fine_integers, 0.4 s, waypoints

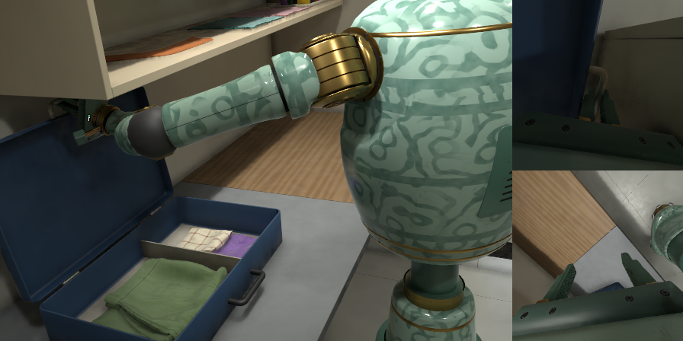R 384 -263 322, 37 5 -93, -93 0 -37, 80. L 647 561 481, 78 53 33, -28 -18 95, 10. Base. Camera -588 752 748, 80 -46 -39, -53 -85 -9
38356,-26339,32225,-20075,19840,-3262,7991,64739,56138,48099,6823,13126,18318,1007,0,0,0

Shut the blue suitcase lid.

38315,-26391,32238,-20069,19836,-3264,7991,61582,53942,48808,6322,12113,18718,701,2,4,-6
